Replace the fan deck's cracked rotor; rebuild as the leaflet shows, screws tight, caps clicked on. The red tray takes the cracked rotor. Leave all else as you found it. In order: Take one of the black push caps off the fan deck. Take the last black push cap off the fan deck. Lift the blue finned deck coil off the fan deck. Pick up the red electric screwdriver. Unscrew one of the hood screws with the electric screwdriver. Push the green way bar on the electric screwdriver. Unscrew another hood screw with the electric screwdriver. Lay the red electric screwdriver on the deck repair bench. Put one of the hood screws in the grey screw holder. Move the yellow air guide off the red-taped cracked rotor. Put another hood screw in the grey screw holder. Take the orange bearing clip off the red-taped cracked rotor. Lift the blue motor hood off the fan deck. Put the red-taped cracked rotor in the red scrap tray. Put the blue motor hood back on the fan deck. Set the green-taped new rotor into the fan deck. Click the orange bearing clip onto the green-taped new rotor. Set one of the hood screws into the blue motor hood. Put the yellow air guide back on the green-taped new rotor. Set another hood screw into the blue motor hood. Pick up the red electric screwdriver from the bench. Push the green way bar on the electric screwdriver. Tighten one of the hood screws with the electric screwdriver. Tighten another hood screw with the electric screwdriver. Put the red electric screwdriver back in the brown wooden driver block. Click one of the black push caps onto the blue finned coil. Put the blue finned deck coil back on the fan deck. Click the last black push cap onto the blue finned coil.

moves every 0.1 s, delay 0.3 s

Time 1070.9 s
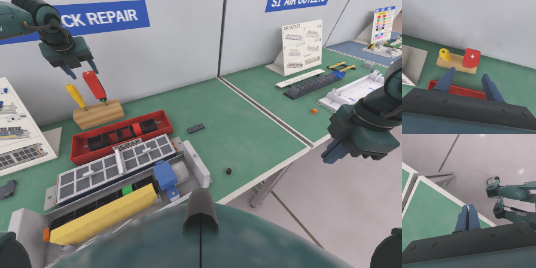C547 R579580304499600500483500402004e633531251 L395564381476588542585498553062e387516285 E500547

L509519451493478489478
L509521451493477489500
L509522452493477489500
L510523452493477488500
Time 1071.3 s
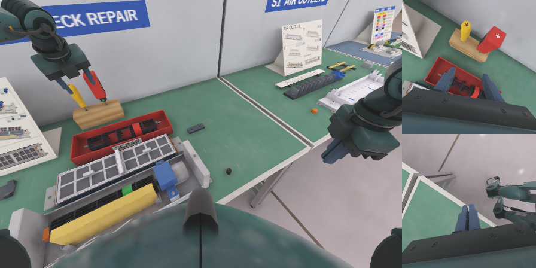C547 R579580304499600500483500402004e633531251 L398570361478594527565494576060e381516277 E500547

L510523452493477488500
L509522453493478489500
L509521456493479490500e488513477
L508519462494481491500e490510478
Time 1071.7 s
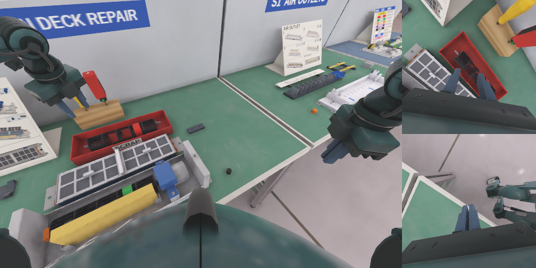C547 R579580304499600500483500402004e633531251 L402579340486598512534493594040e374522267 E500547

L507515470495485492500
L505511479496490494500
L502507488498494497500
L501503495
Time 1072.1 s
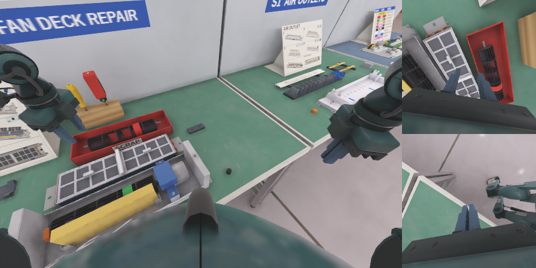C547 R579580304499600500483500402004e633531251 L406588322498600501504499600040e369527258 E500547

hold
L500500500
hold
B500500501
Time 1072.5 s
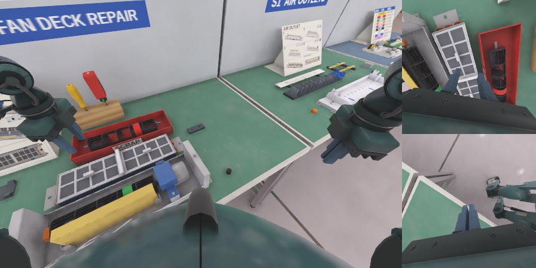C547 R579580304499600500483500402004e633531251 L407589320500600500500500600040e368528255 E500547

B499501508
B498503521
B498504536
B497506549
B496507559
B495508566
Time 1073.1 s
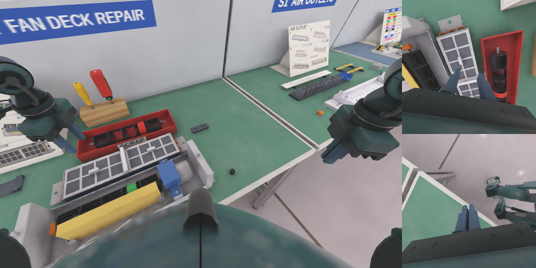C547 R579580304499600500483500401004e634531249 L407589320500600500500500600040e369528258 E500547

L500500499 B495508571
B494509572
B495508569
B495508564
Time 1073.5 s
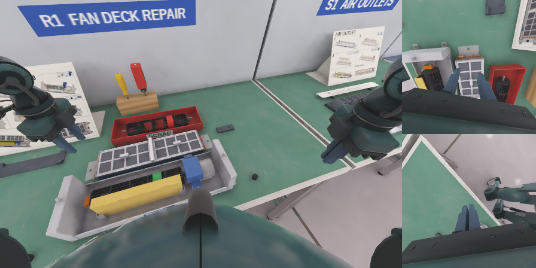C547 R579580304499600500483500402004e633531251 L407589320500600500500500600040e368529255 E500547

B496507556
B497505544
B498503531
B499502517
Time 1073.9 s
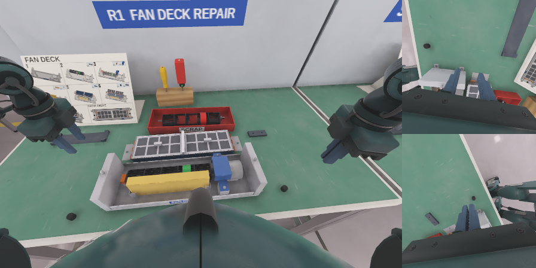C547 R579580304500600500483500402004e634531249 L407589320500600501500499600040e369529258 E500547

hold
hold
hold
hold
